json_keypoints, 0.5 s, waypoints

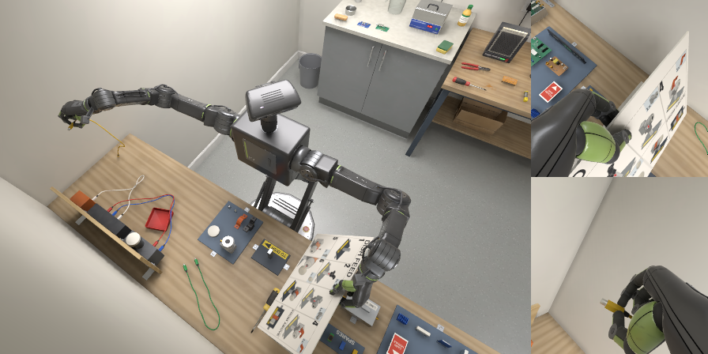R 451 -669 500, 34 -37 -87, 34 -81 48, 0, tips 18 38 107, 18 58 108, 7 46 63, -11 44 56, -22 42 51. L 414 502 404, 22 -66 -72, -49 -71 50, 0, tips 22 -46 121, 23 -59 124, 6 -52 122, -10 -43 56, -22 -42 51. Base. Camera 650 471 1364, -41 -34 -85, -57 82 -5
{"right": {"points": [410.1, -624.8, 603.7, 447.4, -660.9, 495.1, 454.2, -677.1, 504.6], "thumb": [18.0, 37.6, 106.6], "index": [18.4, 58.4, 108.5], "middle": [6.6, 45.6, 62.7], "ring": [-10.6, 43.7, 55.6], "little": [-22.2, 41.6, 50.9]}, "left": {"points": [386.8, 581.0, 490.3, 408.6, 494.7, 409.2, 418.5, 509.0, 399.2], "thumb": [21.6, -45.6, 120.7], "index": [22.5, -58.8, 124.0], "middle": [6.1, -51.9, 121.8], "ring": [-10.1, -43.3, 56.0], "little": [-22.0, -41.9, 51.1]}, "base": [0.0, 0.0, 0.000]}

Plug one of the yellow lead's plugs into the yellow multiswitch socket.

{"right": {"points": [451.9, -557.8, 440.7, 483.0, -587.1, 328.1, 487.6, -605.0, 335.8], "thumb": [22.0, 65.5, 82.7], "index": [26.5, 27.7, 80.1], "middle": [6.6, 45.6, 61.9], "ring": [-10.8, 43.9, 55.3], "little": [-21.7, 41.5, 51.2]}, "left": {"points": [386.8, 581.8, 490.4, 408.7, 495.1, 409.7, 418.6, 509.3, 399.6], "thumb": [18.2, -86.1, 87.3], "index": [18.9, -33.0, 110.1], "middle": [4.0, -34.3, 110.0], "ring": [-10.1, -43.9, 56.4], "little": [-21.4, -41.1, 51.8]}, "base": [0.0, -0.1, 0.000]}
